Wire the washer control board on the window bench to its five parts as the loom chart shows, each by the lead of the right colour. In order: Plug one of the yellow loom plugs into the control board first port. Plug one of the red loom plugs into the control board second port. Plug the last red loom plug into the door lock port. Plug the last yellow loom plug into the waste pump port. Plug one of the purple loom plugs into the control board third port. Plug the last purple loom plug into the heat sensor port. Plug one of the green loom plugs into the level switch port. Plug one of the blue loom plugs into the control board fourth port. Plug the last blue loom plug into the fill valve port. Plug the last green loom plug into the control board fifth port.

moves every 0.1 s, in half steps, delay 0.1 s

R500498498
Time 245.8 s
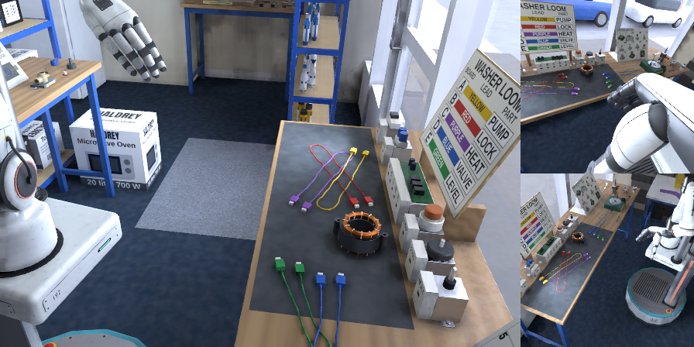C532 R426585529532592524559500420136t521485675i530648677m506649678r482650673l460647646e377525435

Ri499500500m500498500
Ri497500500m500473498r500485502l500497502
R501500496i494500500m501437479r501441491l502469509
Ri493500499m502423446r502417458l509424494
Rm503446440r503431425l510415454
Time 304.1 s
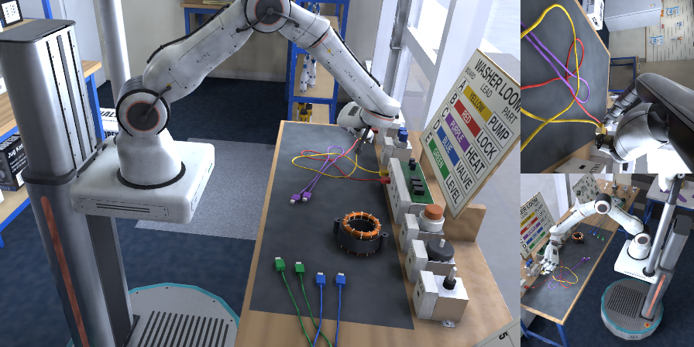C532 R587655564554570546439495579004t521549676i522585678m509564589r485560580l469559573e497538496

R472482468498536500500t502520493i504479492
R472484470498536500500
R472486470500536500500
R476488471500536500500
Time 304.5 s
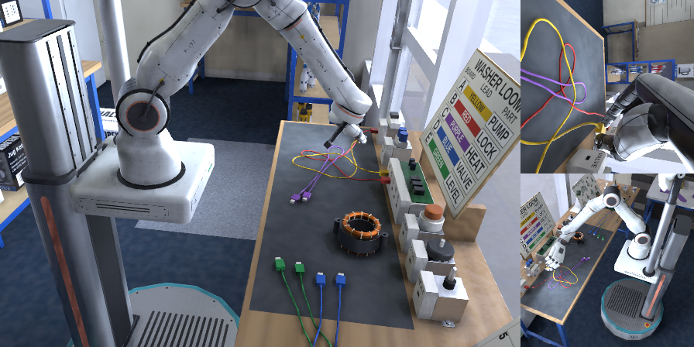C532 R582652557564571529464495593004t521549676i523585678m509564589r486561579l469559573e486528494

R478490471500538500500
R480490469498538500500
R480492471498536500500
R482492471498538498500
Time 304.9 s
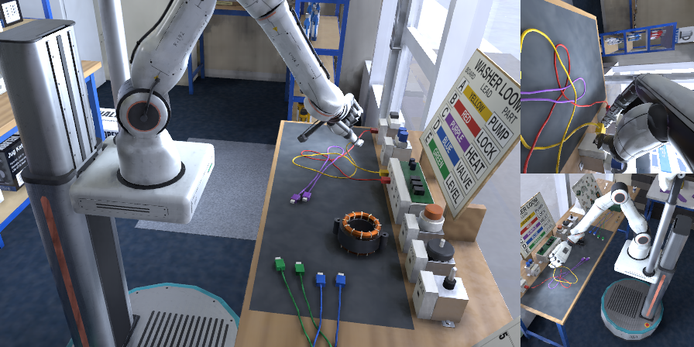C532 R578650549570571510491495599004t521549676i524585678m509564589r486561579l469559573e476522494

R484494471498538498500
R485494473500538500500
R487494473500538500500
R489494473498536498500
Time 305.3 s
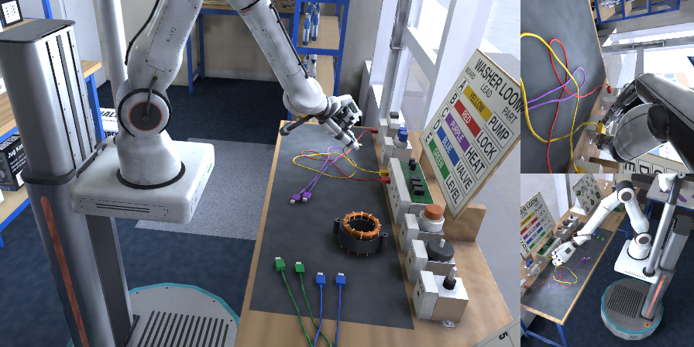C532 R575649542569571490520494598004t521549676i524585678m509564589r486561579l469559573e468518496

R489496473498536498500
R491498473498536498500
R493496474498536498500
R493496474498536498500
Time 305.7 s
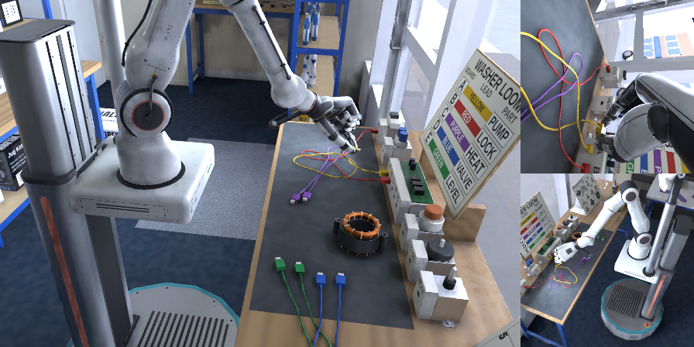C532 R572649535564571472546495589004t521549676i524585678m509564589r486561579l469559573e465517498

R494496472498536498500
R496498470498538498500
R498500468498538500500
R498502468498538500500
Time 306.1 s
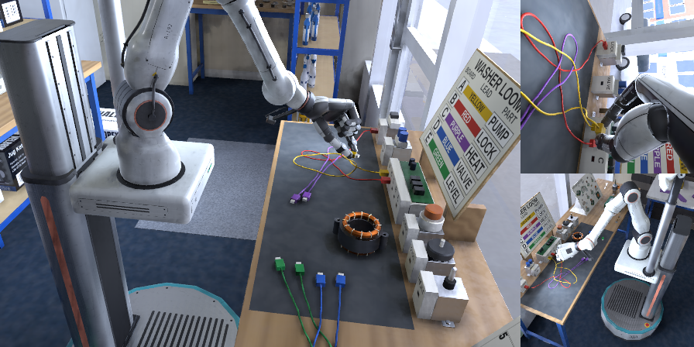C532 R570650528554572455568494573004t521550676i524585678m509564589r486561579l469559573e464518501

R498502468496538498500
R498502468496538498500
R500504466496540498500
R500506464498540500500
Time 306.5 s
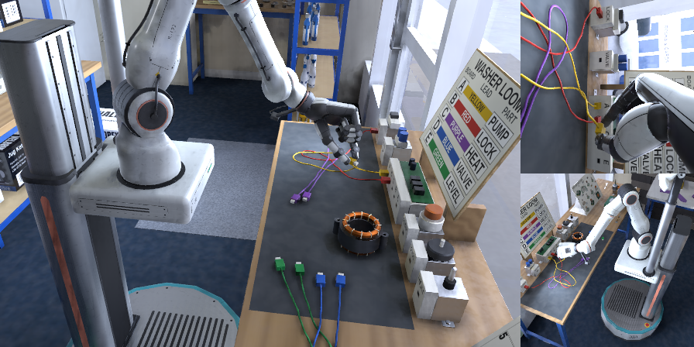C532 R569651520539572442586495551004t521550676i524585678m509564589r486561579l469559573e467520505

R502508462498540500500
R504510462496538498500
R504514462496538498500
R504518460496538500500
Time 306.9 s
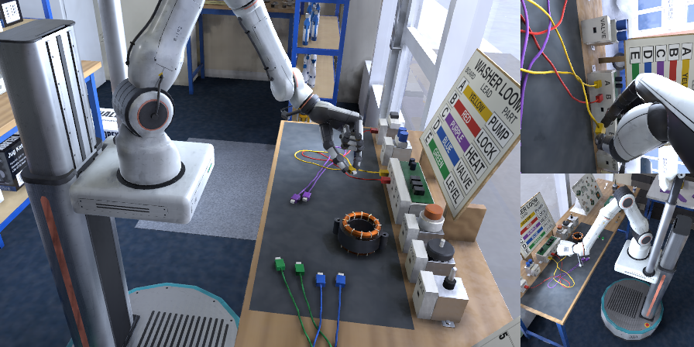C532 R568654511518572432598495520004t521550676i524585678m509564589r486561579l469559573e473524509

R506522458498538500500
R506528456498538498500
R507536454496538498500
R506544460496530500500
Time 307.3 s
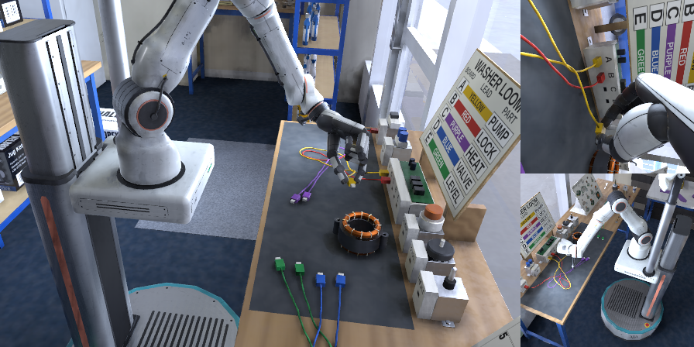C532 R568661502498571430600495492004t521550676i524585678m509564589r486561579l469559573e482531513

R506548466498516500500
R501542476
R499532484498500498500t503518494i502480493
R499520490500502498500t501509498i500490497
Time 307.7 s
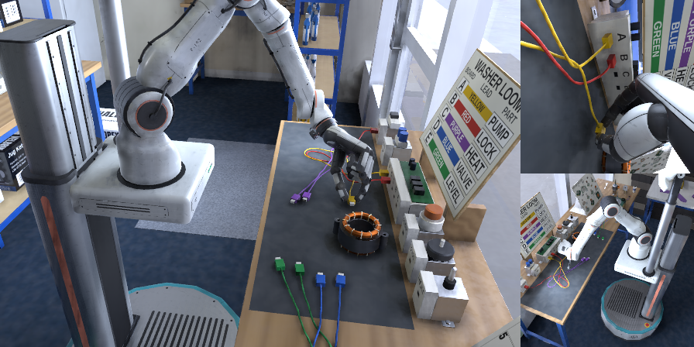C532 R568670497492571430599496484004t521550676i524585678m509564589r486561579l469559573e489537515

Rt499500500i501500500
R498498498t499499500i501501500
Rt500499500i501502500
Rt500498500i500502500
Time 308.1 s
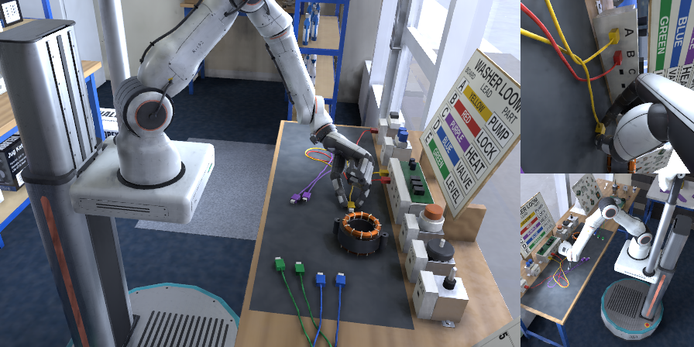C532 R568672496492571430598495483007t521547676i524587678m509564589r486561579l469559573e490538515

Rt500497500i499503500
Rt500490500i499509500m500500503r500499502l501498505
Rt500487500i498511500m500498510r500497509l500498504
Rm500498507r500498506l501497505
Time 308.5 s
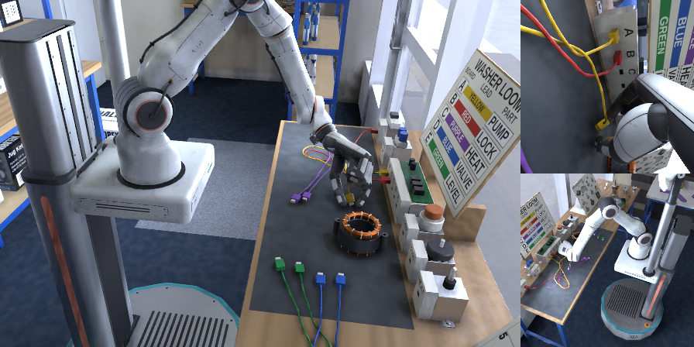C532 R568672496492571430599495484017t521541676i523593678m509564591r486560581l469558575e490538515

Ri499504500m500498511l501499506
Rr500498505
Rm499500507l500500505
Rr500498504
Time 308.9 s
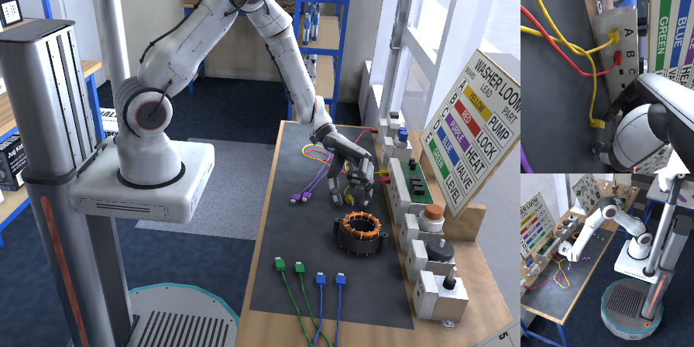C532 R568672496492571430599495484026t521533676i522600678m509561604r486556590l470556582e490538515

Rr500500503
Rl501500501
Rr500501502
hold
R498496502502492500500
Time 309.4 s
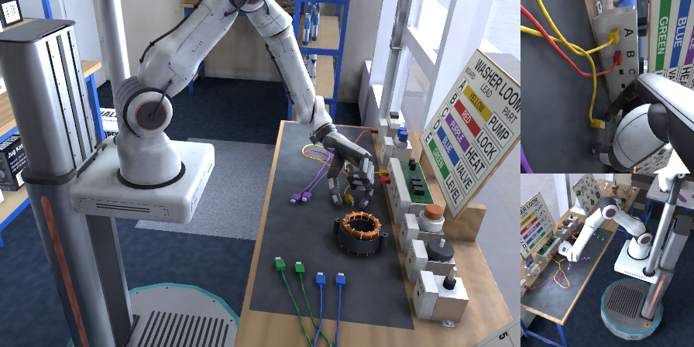C532 R568672496492571430599495484027t521533676i522600678m509561605r486557594l470556584e490538515

R498490508508478498500
R495488512512470499500
R495492512512470501500
R495494514512470501500
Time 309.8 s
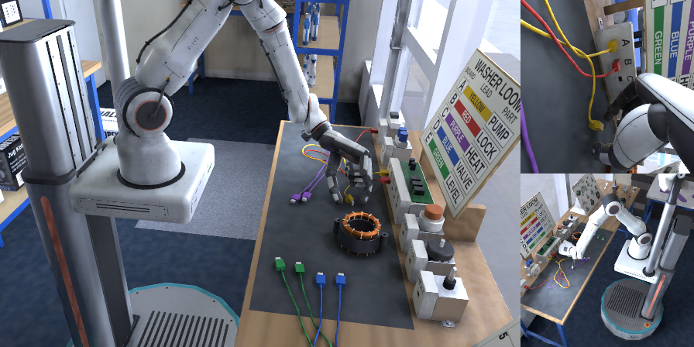C532 R569670499505575434600496502027t521533676i522600678m509561605r486557594l470556584e485532511

R495494512514470499500
R495494512514468499500
R497494512514468501500
R501496510510478501500
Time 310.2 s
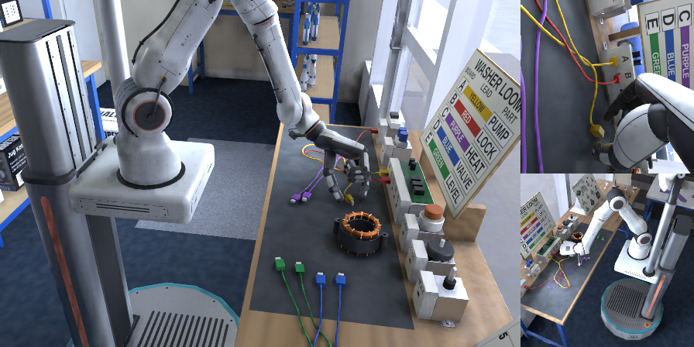C532 R569669503519580444597495525027t521533676i522600678m509561605r486557594l470556584e480526505

R512498505506490500500
R518498503
R516496503
R512496505
